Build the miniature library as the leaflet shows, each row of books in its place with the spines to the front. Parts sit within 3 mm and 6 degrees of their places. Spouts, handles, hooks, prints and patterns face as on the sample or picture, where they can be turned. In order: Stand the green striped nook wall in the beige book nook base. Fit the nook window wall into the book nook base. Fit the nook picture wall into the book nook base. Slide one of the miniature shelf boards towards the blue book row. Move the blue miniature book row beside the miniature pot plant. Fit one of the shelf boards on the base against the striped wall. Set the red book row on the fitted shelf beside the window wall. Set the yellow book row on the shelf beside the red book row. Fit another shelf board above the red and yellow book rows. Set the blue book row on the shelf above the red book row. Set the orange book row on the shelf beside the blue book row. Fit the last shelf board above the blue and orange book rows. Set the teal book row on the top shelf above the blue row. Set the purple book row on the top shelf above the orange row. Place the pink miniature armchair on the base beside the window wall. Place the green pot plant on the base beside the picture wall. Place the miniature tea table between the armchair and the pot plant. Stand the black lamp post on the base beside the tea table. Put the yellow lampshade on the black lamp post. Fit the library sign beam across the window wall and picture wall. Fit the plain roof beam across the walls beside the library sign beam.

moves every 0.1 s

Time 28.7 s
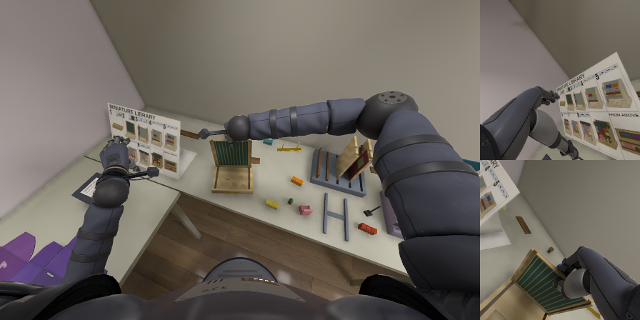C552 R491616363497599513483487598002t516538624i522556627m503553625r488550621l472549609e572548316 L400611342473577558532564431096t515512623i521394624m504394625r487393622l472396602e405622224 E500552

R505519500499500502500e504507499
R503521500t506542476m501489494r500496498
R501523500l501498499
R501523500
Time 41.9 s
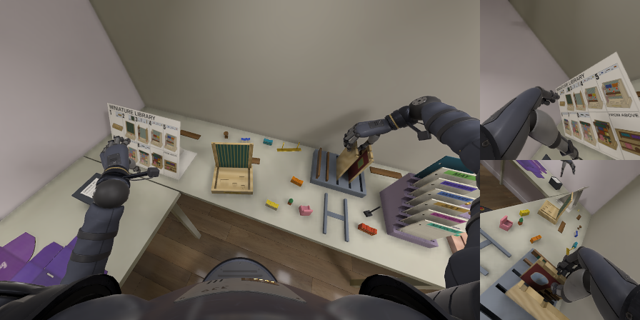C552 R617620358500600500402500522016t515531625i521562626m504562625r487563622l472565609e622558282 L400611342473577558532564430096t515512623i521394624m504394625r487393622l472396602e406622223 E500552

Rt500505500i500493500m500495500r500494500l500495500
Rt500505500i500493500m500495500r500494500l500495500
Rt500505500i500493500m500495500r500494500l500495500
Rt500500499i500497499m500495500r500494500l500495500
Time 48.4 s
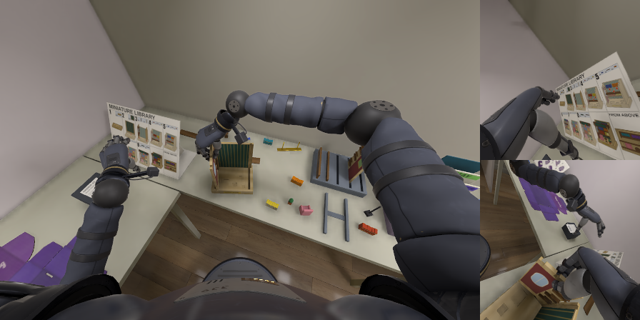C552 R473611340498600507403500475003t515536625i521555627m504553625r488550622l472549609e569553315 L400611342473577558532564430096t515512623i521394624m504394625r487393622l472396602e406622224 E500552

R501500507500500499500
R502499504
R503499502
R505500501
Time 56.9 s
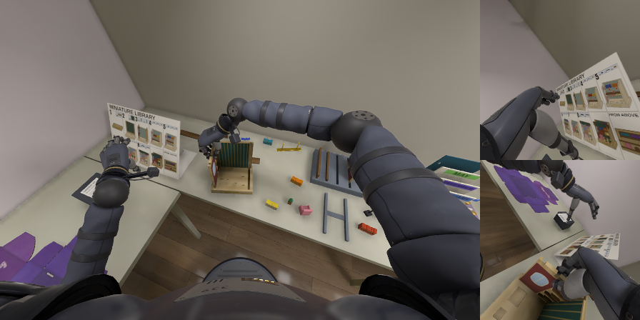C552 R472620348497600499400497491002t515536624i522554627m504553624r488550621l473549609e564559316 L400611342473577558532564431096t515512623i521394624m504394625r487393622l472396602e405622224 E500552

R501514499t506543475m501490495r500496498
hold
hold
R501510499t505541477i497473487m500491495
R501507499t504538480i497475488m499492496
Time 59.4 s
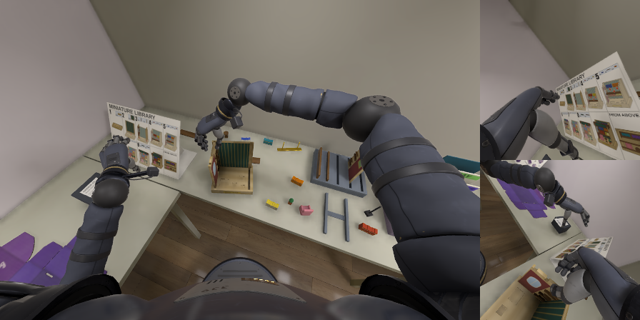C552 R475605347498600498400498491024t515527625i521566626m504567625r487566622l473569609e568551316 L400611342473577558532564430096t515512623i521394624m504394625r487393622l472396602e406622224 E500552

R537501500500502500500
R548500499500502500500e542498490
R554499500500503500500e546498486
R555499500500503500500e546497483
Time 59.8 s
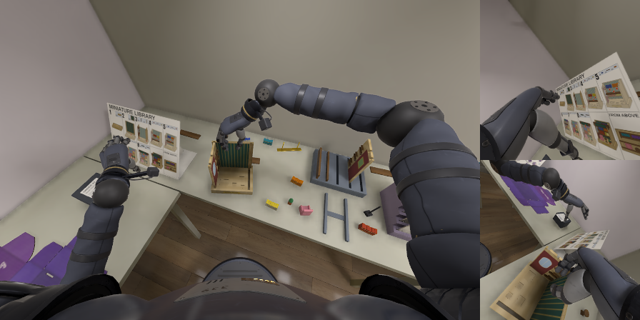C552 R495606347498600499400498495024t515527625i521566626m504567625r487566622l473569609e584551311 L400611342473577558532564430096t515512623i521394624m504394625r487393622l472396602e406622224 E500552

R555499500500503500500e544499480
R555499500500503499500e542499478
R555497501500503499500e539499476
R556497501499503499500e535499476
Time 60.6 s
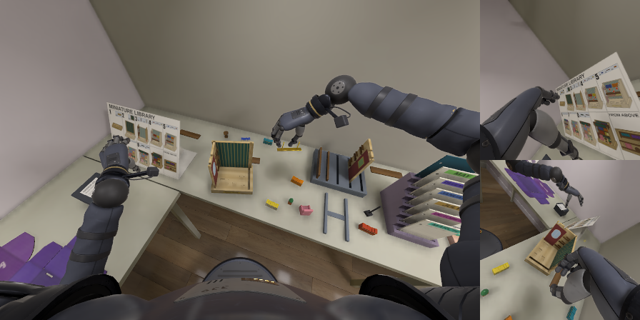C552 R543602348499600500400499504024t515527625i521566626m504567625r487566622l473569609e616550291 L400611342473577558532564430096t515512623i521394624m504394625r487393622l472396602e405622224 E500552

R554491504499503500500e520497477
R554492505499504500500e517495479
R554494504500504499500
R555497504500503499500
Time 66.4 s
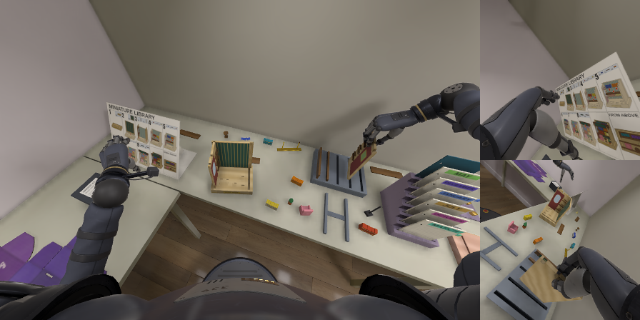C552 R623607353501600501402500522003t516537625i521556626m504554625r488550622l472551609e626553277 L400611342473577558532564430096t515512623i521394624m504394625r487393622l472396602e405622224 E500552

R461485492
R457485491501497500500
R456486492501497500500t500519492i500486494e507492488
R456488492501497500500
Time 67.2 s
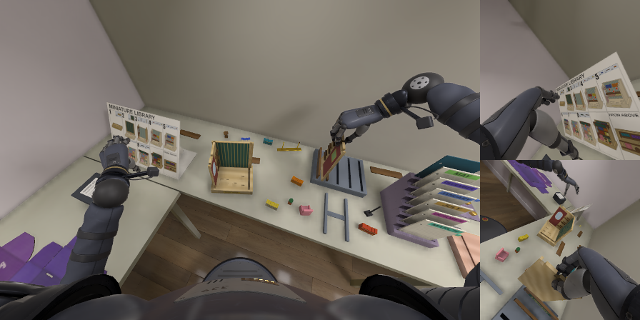C552 R586599346501600504401501513003t516536624i522555625m504554625r488550622l472551609e630550269 L400611342473577558532564430096t515512623i521394624m504394625r487393622l472396602e406622224 E500552

R455503491501497501500e498498506
R455505492501497501500
R456506493501497500500
R455507493501497500500
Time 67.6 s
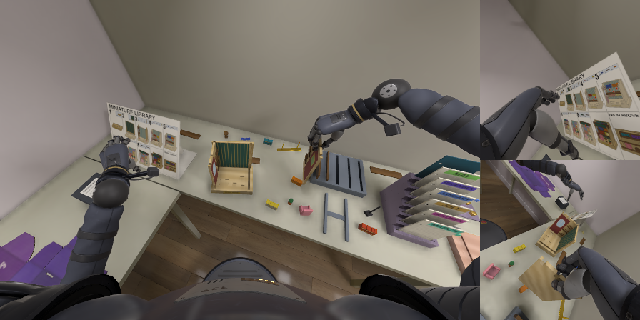C552 R566602343501600505400500509003t516536624i522555625m504554625r488550622l472551609e629550273 L400611342473577558532564430096t515512623i521394624m504394625r487393622l472396602e406622224 E500552

R455507494501497500500
R455507495501497500500e489499519
R455506495501497501500
R455505495501498501500m500498500r500496497
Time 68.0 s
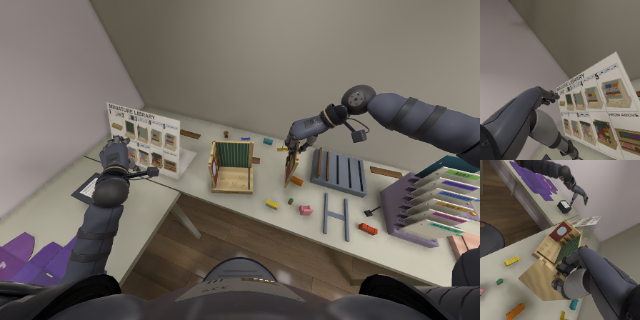C552 R547604341500600506400500504003t516536624i522555625m504554625r488550622l472551609e624550280 L400611342473577558532564430096t515512623i521394624m504394625r487393622l472396602e406622224 E500552

R455506495501498500500
R455507496501497500500
R455506496501497500500e479500524
R455506496502497500500e477497524
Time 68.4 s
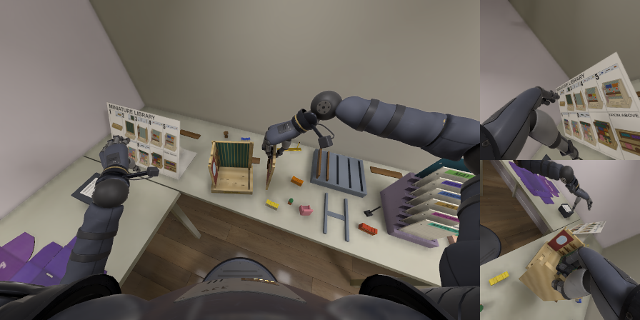C552 R527607339501600507400501500003t516536624i522555625m504554625r487550621l472551609e616551291 L400611342473577558532564430096t515512623i521394624m504394625r487393622l472396602e406622224 E500552

R455505496502497501500
R459505496501497501500
R466505497
R477503498501499500500
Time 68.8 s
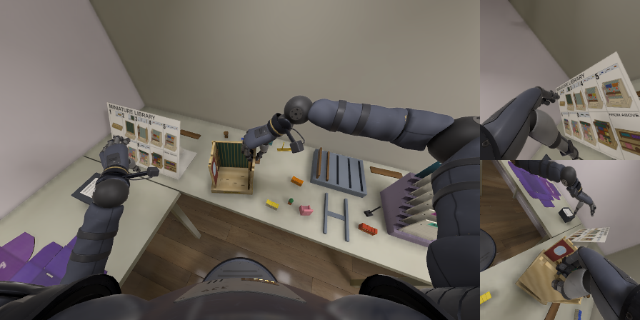C552 R511610338500600508400500497003t516536624i522555625m504554625r487550621l472551609e605552300 L400611342473577558532564430096t515512623i521394624m504394625r487393622l472396602e406622224 E500552

R487501498501499500500
R495500499
hold
hold
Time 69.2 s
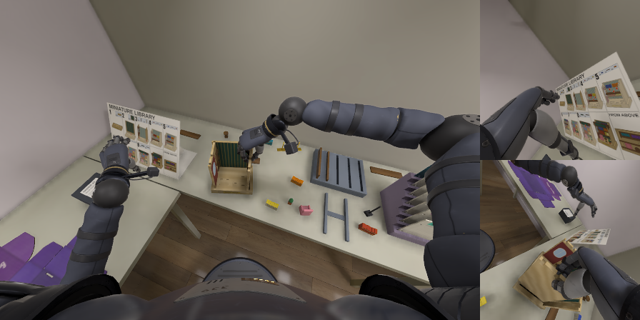C552 R508610337500600509400500496003t516536624i522555625m504554625r487550621l472551609e603552302 L400611342473577558532564430096t515512623i521394624m504394625r487393622l472396602e406622224 E500552

Rt499520493m501498499
R500499500
R500499500500502500500
R500499501500504499500
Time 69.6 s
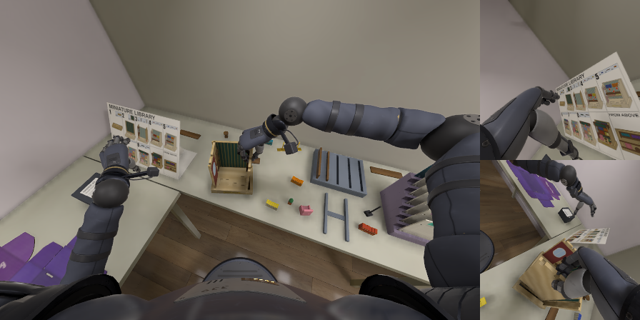C552 R509610338500600509400500498003t516536625i522555625m505554625r487550621l472551609e603552302 L400611342473577558532564430096t515512623i521394624m504394625r487393622l472396602e406622224 E500552

R500501504501504499500
R499502507501503499500e496495503
R500502508
R500500507
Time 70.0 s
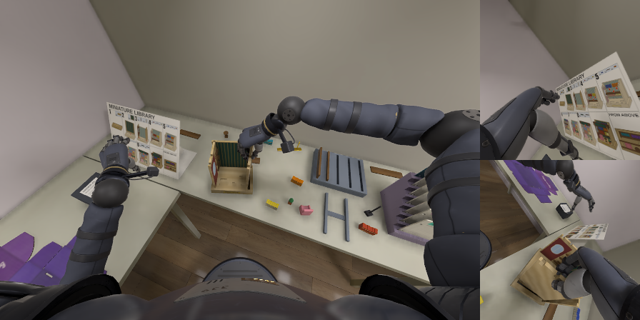C552 R508611340502600510400502502003t516536625i522555625m505554625r487550621l472551609e602550303 L400611342473577558532564430096t515512623i521394624m504394625r487393622l472396602e406622224 E500552

R498499504
R497499502
R496500501
R496500501
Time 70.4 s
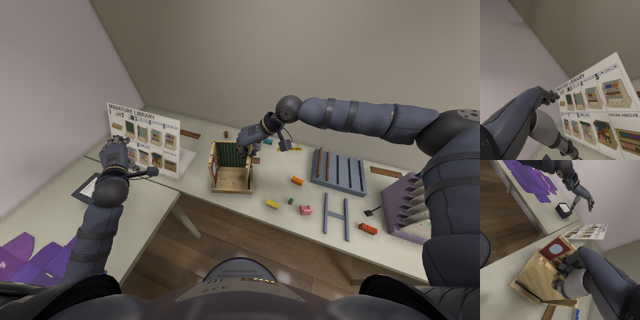C552 R507611342502600510400502502003t516536625i522555625m505554625r487550621l472551609e600550304 L400611342473577558532564430096t515512623i521394624m504394625r487393622l472396602e405622224 E500552

R496499501
R497499501
hold
R500499501500499500500i498486494
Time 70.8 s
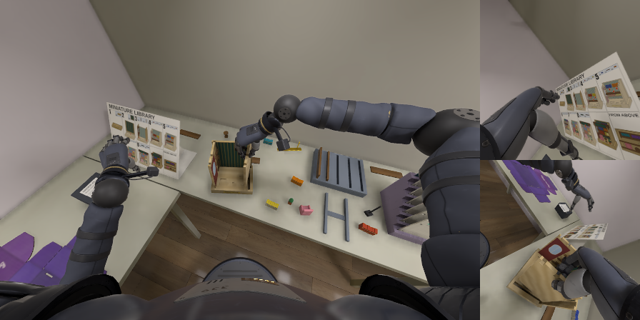C552 R506611342502599510400502501003t516536625i522555625m505554625r487550621l472551609e599550304 L400611342473577558532564430096t515512623i521394624m504394625r487393622l472396602e405622224 E500552

R502499502499497500500
R504500502499496500500
R505500502499495500500
R506500502498494501500
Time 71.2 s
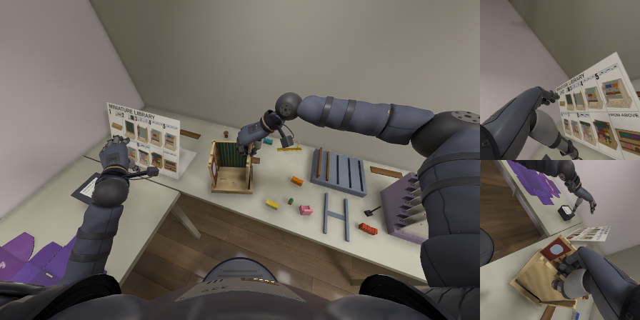C552 R508611343501600508400502495003t516536625i522555625m505554625r487550621l472551609e599552304 L400611342473577558532564430096t515512623i521394624m504394625r487393622l472396602e406622224 E500552

R506500502498494500500
R505500503498495500500
R503499505497497500500
R502500506496499500500
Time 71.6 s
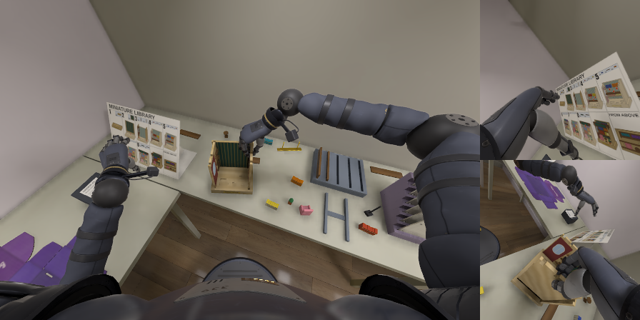C552 R510611345500600504401501489003t516536625i522555625m505554625r487550621l472551609e599554304 L400611342473577558532564430096t515512623i521394624m504394625r487393622l472396602e405622224 E500552

R501500506496500500500
R500500507496500500500
R500500506497500500500
R500501504498500500500
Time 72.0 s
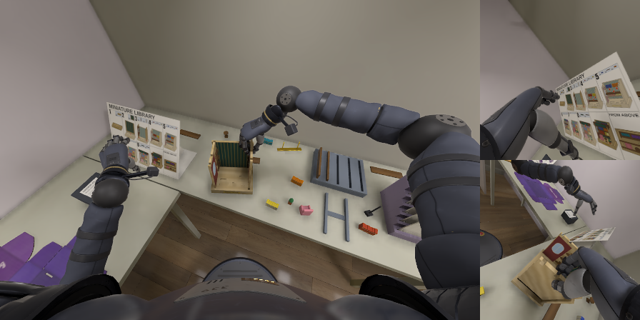C552 R510611347500600499401500489003t516536625i522555625m505554625r487550621l472551609e596555306 L400611342473577558532564430096t515512623i521394624m504394625r487393622l472396602e406622224 E500552

R500503502499500500500
R500505500
R500505500
R501504500
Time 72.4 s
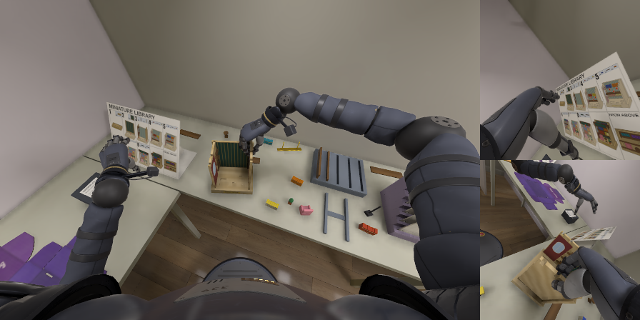C552 R510613347500600498401500489003t516536625i522555625m505554625r487550621l472551609e595556306 L400611342473577558532564430096t515512623i521394624m504394625r487393622l472396602e405622224 E500552

R501503500
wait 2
R500501500
R500502500t500524490i498483493m500497498
R500505498t502537481i498476488m500493496r502495498
R500509497501500500500t503541477i497474486m500492496r502494497e500501500
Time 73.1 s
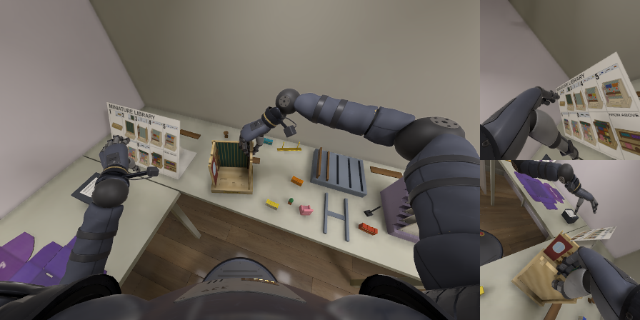C552 R510614347500600498401500489003t516537625i521555625m505553625r487550621l472551609e595557306 L400611342473577558532564430096t515512623i521394624m504394625r487393622l472396602e406622224 E500552

R501513496t504542477i498473486m500492496e501503499
R500514496e501504499
R500517496
R501519498r501495497
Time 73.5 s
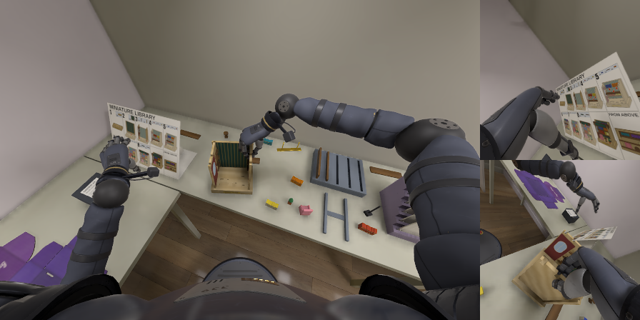C552 R510617347500600500401500489002t515537624i521555625m504553625r488550621l472551609e596557306 L400611342473577558532564431096t515512623i521394624m504394625r487393622l472396602e406622224 E500552

R501520499
R501520498
R501516498
R501514498500500499500t506543475i498476488m500490495r500497499
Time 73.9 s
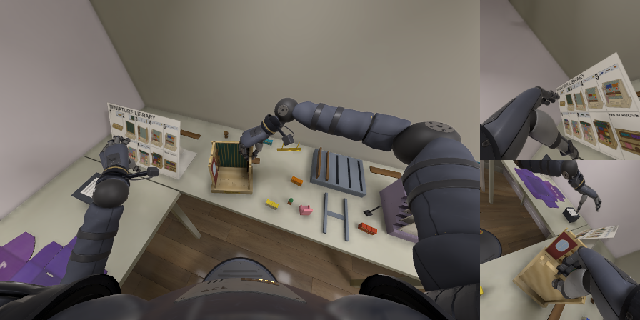C552 R510620347499600500401499489002t516537624i521555625m504553624r488550621l472551609e595559306 L400611342473576558532564431096t515512623i521394624m504394625r487393622l472396602e406622225 E500552

hold
hold
R501510500t505541477i498477489m501491495
R501507500t504538480i498479490m502492496
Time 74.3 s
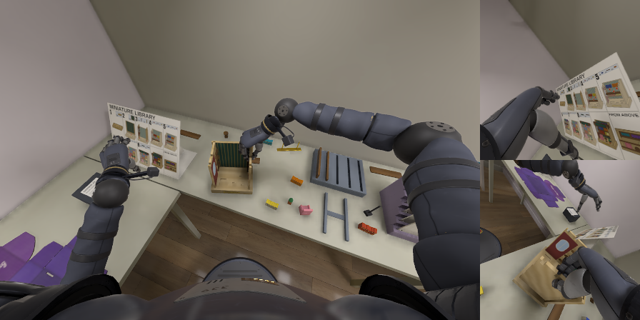C552 R510619347500600500401500489002t516537624i521555626m503553624r488551621l472551609e596559306 L400611342473577558532564431096t515512623i521394624m504394625r487393622l472396602e406622224 E500552

R501504500t504535482i498480491
R501503500t503527488i499485494m501494497r500498499
R500502500t500509497i499495498m499498499r500499500
Rt499499500i499500500m499500500r500501500l500501500
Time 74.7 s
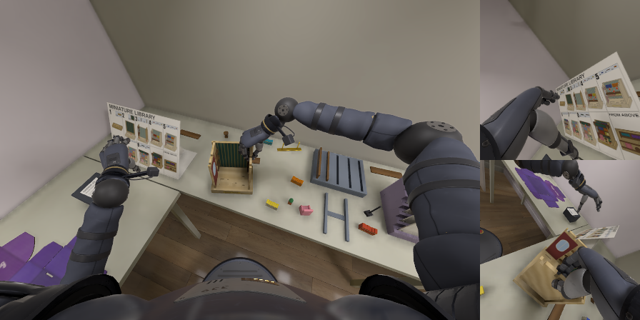C552 R510619346500600500401500489004t516536625i521556626m504554625r487551621l472551609e596559306 L400611342473577558532564430096t515512623i521394624m504394625r487393622l472396602e406622224 E500552

Rt500498500i500502500m499502500r500502500l500503500
Rt500498500i500503500m499503500r500504500l500504500
Rt500497500i500504500m499504500r500505500l500505500
Rt500491499i500510499m500510500r501509500l500514500
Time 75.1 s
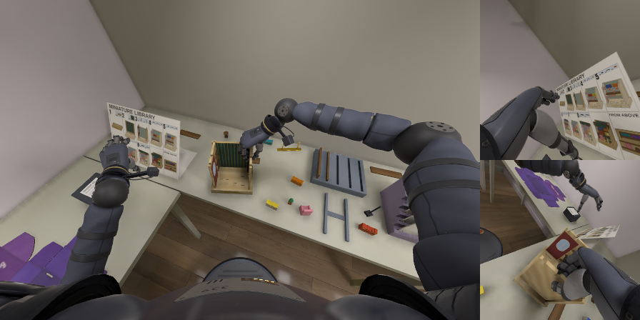C552 R510620346500600500401500489011t516533625i521560626m503558625r487556621l472556609e596559305 L400611342473577558532564430096t515512623i521394624m504394625r487393622l472396602e406622224 E500552

Rt499493499i500508499m501509500r500509500l500512500
Rt499496500i500505500r500509500l500509500
Rl501504500
Rm500501500
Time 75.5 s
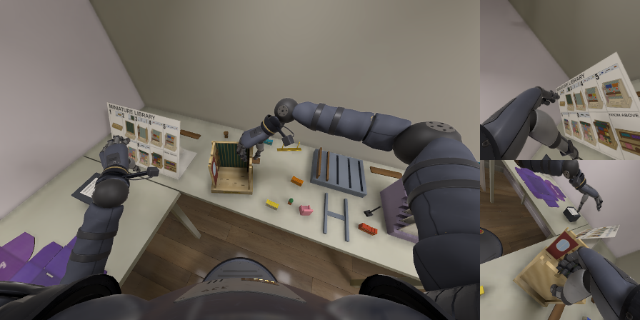C552 R510620346500600500401500489024t515527624i521567626m504566625r488566621l473568609e596559306 L400611342473577558532564430096t515512623i521394624m504394625r487393622l472396602e406622224 E500552

hold
R500498500r500501500
R500489500
R501479499
R501472499
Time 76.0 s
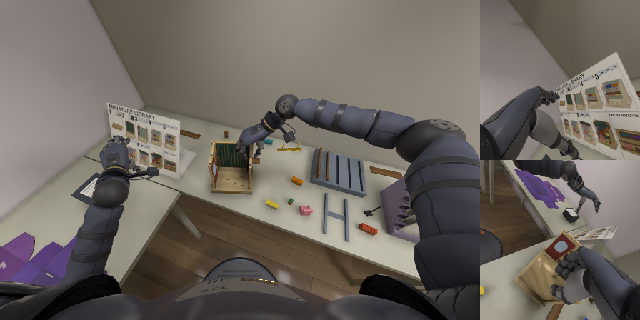C552 R510615346500600500401500489024t515527625i521567626m504566625r488567621l473568609e596557305 L400611342473577558532564430096t515512623i521394624m504394625r487393622l472396602e406622224 E500552

R500471500e501482501
R500478500e500487501
R500487500e499493501
R500495500
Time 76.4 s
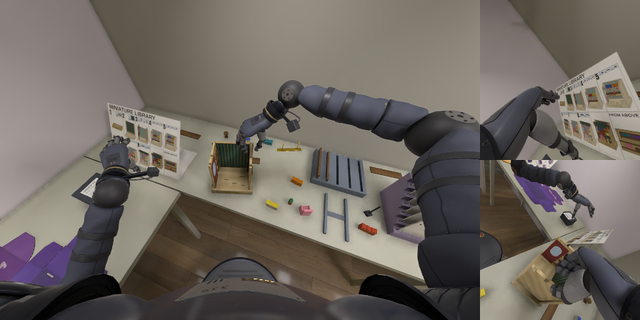C552 R510606346500600500401500489024t515527625i521567626m504566625r488567621l473568609e597552306 L400611342473577558532564430096t515512623i521394624m504394625r487393622l472396602e406622224 E500552

hold
hold
R500500500
Rt500496500i500504500m500504501r500504500l500504500
R499500501500503500500t500492500i500508500m500508501r500508500l500508500
